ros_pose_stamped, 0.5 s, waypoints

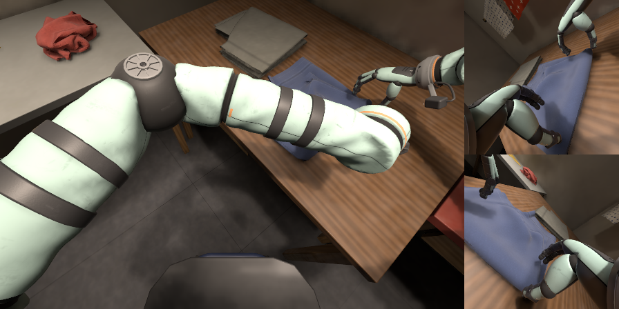R 588 -360 823, 6 4 -100, 79 61 7, 55, tips 12 6 105, 18 73 105, 3 73 105. L 472 -202 823, 10 -9 -99, -99 -12 -9, 55, tips 13 -5 105, 17 -73 105, 3 -73 105. Base. Head 0 46. Camera 218 -3 1212, 46 0 -89, 0 -100 0
right_pose: {position: {x: 0.5881, y: -0.3603, z: 0.8231}, orientation: {x: 0.438, y: 0.898, z: 0.032, w: 0.016}}
right_gripper: {position: 0.0547}
right_thumb: {thumb_x: 0.0124, thumb_y: 0.0055, thumb_z: 0.1048}
right_index: {index_x: 0.0175, index_y: 0.0727, index_z: 0.1054}
right_middle: {middle_x: 0.0034, middle_y: 0.0731, middle_z: 0.1052}
left_pose: {position: {x: 0.4723, y: -0.2015, z: 0.8234}, orientation: {x: 0.746, y: -0.663, z: 0.069, w: 0.000}}
left_gripper: {position: 0.0551}
left_thumb: {thumb_x: 0.0127, thumb_y: -0.0053, thumb_z: 0.1045}
left_index: {index_x: 0.0174, index_y: -0.0726, index_z: 0.1052}
left_middle: {middle_x: 0.0032, middle_y: -0.0734, middle_z: 0.1055}
base: {forward: 0.0000, left: 0.0000, turn_left: 0.000}
head: {pan: 0.000, tilt: 0.799}

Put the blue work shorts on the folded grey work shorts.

right_pose: {position: {x: 0.5869, y: -0.3598, z: 0.8061}, orientation: {x: 0.437, y: 0.899, z: 0.033, w: 0.016}}
right_gripper: {position: 0.0541}
right_thumb: {thumb_x: 0.0125, thumb_y: 0.0061, thumb_z: 0.1048}
right_index: {index_x: 0.0175, index_y: 0.0725, index_z: 0.1054}
right_middle: {middle_x: 0.0034, middle_y: 0.0736, middle_z: 0.1052}
left_pose: {position: {x: 0.4658, y: -0.2043, z: 0.8051}, orientation: {x: 0.796, y: -0.600, z: 0.074, w: 0.001}}
left_gripper: {position: 0.0546}
left_thumb: {thumb_x: 0.0127, thumb_y: -0.0057, thumb_z: 0.1045}
left_index: {index_x: 0.0174, index_y: -0.0729, index_z: 0.1052}
left_middle: {middle_x: 0.0032, middle_y: -0.0741, middle_z: 0.1055}
base: {forward: 0.0001, left: 0.0002, turn_left: 0.000}
head: {pan: -0.001, tilt: 0.796}
